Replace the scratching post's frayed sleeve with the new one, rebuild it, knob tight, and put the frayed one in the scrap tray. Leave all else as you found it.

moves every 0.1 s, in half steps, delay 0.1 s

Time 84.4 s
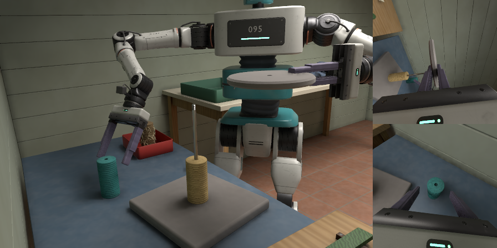C516 R436593457466579449417500555100e436506555 L558526418404500471500400500016e681533484

R483536478
R490524485
R495510492e504500488
Re502496492
hold
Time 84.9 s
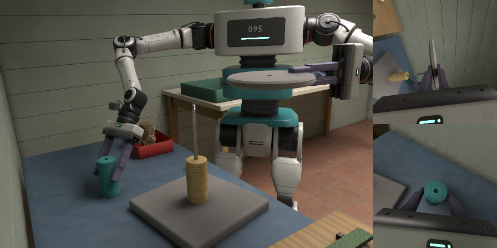C516 R432602451466579449417500555070e438509548 L558526418404500471500400500016e681532484

R501502502500498500471
hold
hold
R500500500
hold
hold
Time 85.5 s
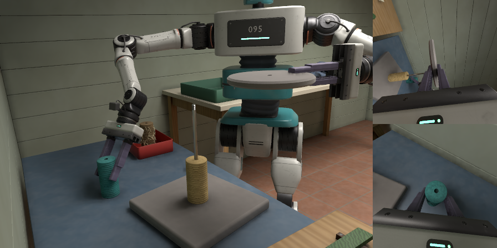C516 R433602451467579448416500554054e438509547 L558526418404500471500400500016e681533484

R502476499
R506450498
R516424492500496500500
R528408489500490500500
R546404483500486500500
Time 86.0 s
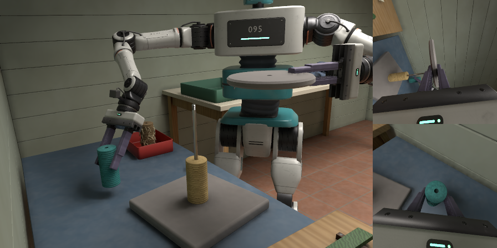C516 R434592450467579448416500553054e437505550 L558526418404500471500400500016e681533484

R557408478500484500500
R562408474498482501500e502462496
R563408476500480500500
R563410476500480500500
R565412475500482500500
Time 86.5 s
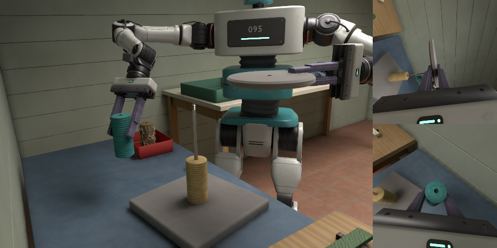C516 R449567445476579443408500539054e438495550 L558526418404500471500400500016e681533484

R563410476500482500500
R563408476500480500500
R563410476500480500500
R565412475499482498500e519458474
R569418475499482498500
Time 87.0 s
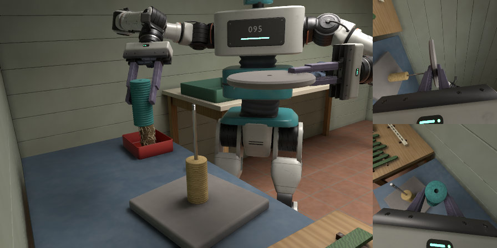C516 R467542438487579440402500522054e441486545 L558526418404500471500400500016e681533484

R575426473498480501500
R580444470498480501500
R585460467500480500500
R587478468500482500500
R580490473499484498500e531488456
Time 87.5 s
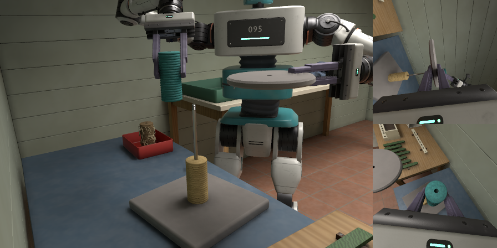C516 R491524430499579439400500502054e448477534 L558526418404500471500400500016e681533484

R560498478497488499500e524490470
R536502486498492501500
R517500494
R506500498
hold
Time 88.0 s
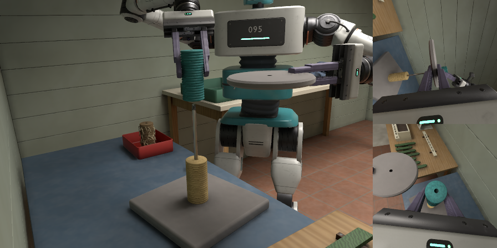C516 R503524425504579439400500494054e454475526 L558526418404500471500400500016e681533484

hold
hold
R499508503
R499518503
R498522501
R500518500
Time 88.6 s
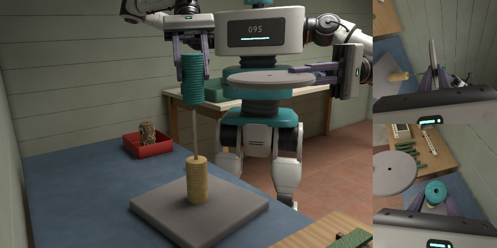C516 R503526426504579439400500494054e454476526 L558526418404500471500400500016e681533484

R500510500
hold
hold
R504502502499500503500
R508506502499500506500
R507508500499500506500
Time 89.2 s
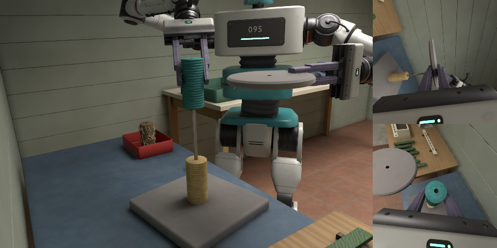C516 R502529425503579438400500494054e453477526 L558526418404500471500400500016e681533484

R504508500
R503510501
R501510502501500497500
R501506502
R502502499501500497500
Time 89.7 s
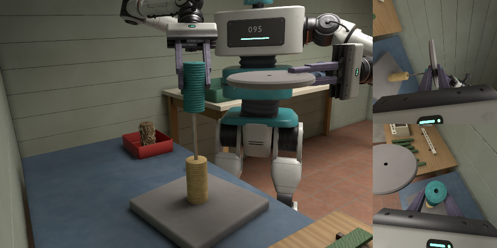C516 R503531426501579438400496494054e454477525 L558526418404500471500400500016e681533484

hold
R503500501
R501502502
R498510501500500496500
R497522499500500493500
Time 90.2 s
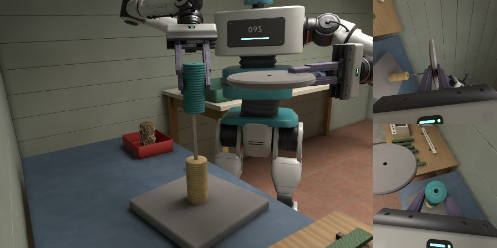C516 R503532426501579438400497494054e454477525 L558526418404500471500400500016e681533484

R497542499
R500558500
R500568500500500500500
R500572500
R501574502e497530492
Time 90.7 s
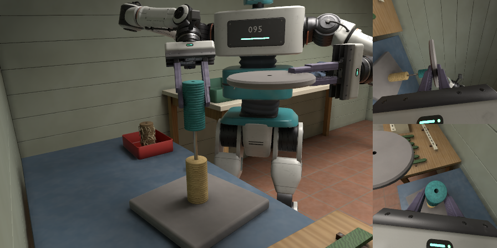C516 R503543425503579438400500494054e452484524 L558526418404500471500400500016e681533484

R501572502e501528490
R501558502e500524493
R500544500e500520496
R501532502e499514498
R500522500500500500520
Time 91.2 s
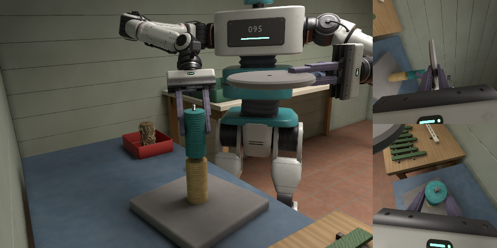C516 R503562425504579438400500494054e452491522 L558526418404500471500400500016e681533484

R500508500
hold
hold
hold
hold
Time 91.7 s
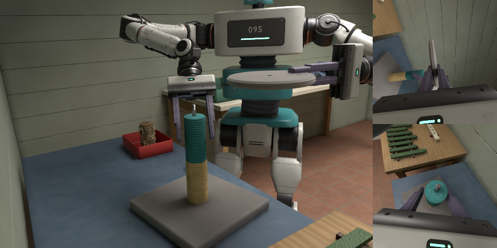C516 R503565426504579439400500494074e452493522 L558526418404500471500400500016e681533484

hold
hold
R499484513
R498464527
R498446542
R497440554502502499503
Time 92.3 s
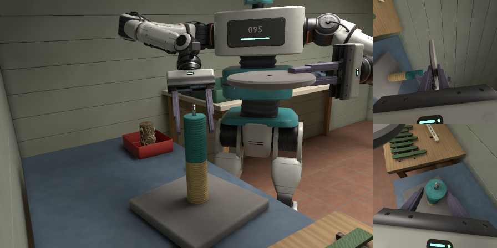C516 R502560429504579438400500494074e450491524 L558526418404500471500400500016e681533484

R494452565506506498500
R494476575512510500500 L498500504
R492516581517516501500 L491506515498504501500
R494550583522520500500e497498507 L480514532498510501500
R494570583525522498500e501506497 L463522545501516502500
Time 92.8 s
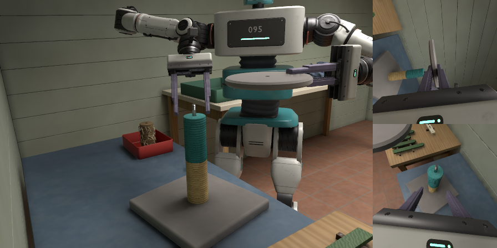C516 R501555449498584446400500503077e445485534 L557528420404500473500400500016e681533484

R495574581527524497500e500512493 L449528554501518502500
R495576581526524495500 L436528548498516501500
R494576580526524495500 L429524538500514500500
R493576578526528493500 L428514520500510500500
R497578578527532490500 L427510509
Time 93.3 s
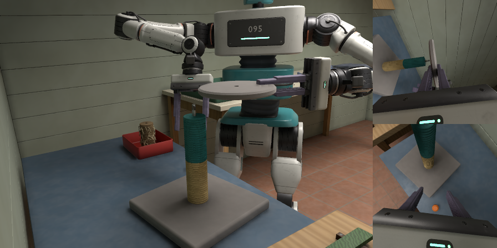C516 R499575471492594468404500526077e445490533 L541535432401500488500400500016e673540481

R498580575527538490500 L429506500499502503500
R499580569527544487500 L430504495e447502465
R502570558524544485500 L434504493e450496466
R500558545519540485500 L441504493e449500473
R501540531512530490500 L455502496500500500500e460502483
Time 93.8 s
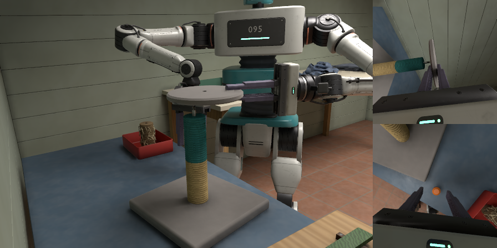C516 R499596489496600494421501561077e444500533 L521537431401499489500400500016e658542471

R502524518508520495500 L472500497e475502490
R503512508 L487498499e486502497
R501504502502502499500 Le496504500
hold
hold
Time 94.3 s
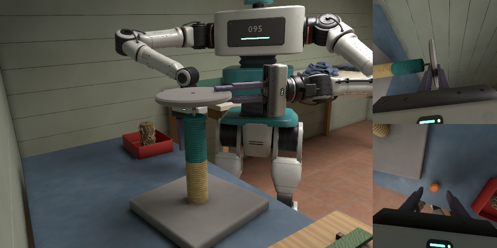C516 R499601493500600500429500571077e443504534 L516537430401500489500400500016e652542468

hold
hold
L500510500
L501520502
L501522502
L500518500
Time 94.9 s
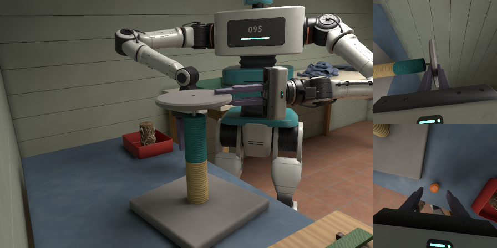C516 R499601493500600500429500571077e443504534 L516539430401500489500400500016e651544469

hold
hold
hold
hold
L501504502500500504500
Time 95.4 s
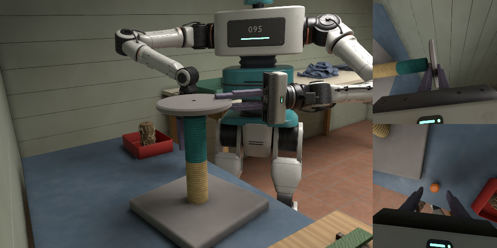C516 R499601493500600500429500570077e443504534 L516542430401500489500400500016e651546470

L503508501501500509500
L503510501
L503510501499500503500
L503510501
L502512499
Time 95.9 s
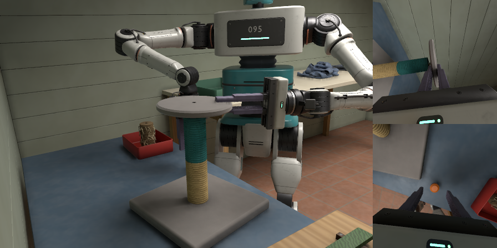C516 R499601493500600500429500570077e443504534 L516544431401496489504400500016e649551474

hold
hold
L501498502
hold
R500502500 L501498502500500500500
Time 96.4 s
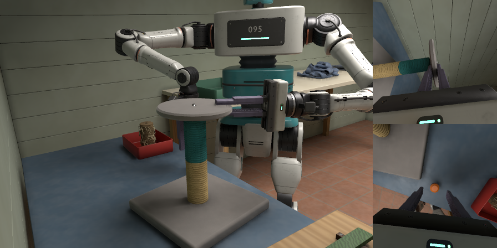C516 R499601493500600500429500570077e443504534 L516546430401497489503400500016e649552475

R500518500 L500502500501500497500
R501538502e507514488 L498506501500500496500
R503554501e507524488 L498510501
R502560499500500500476e509530487 L500510500500500500500
R500550500e508524490 L500506500
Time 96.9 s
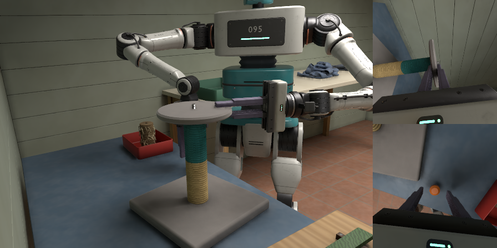C516 R499610493500600500429500571077e444507532 L516548430401500489500400500016e649550473

R500532500e504514495
R500516500
hold
hold
L500502500499500498524
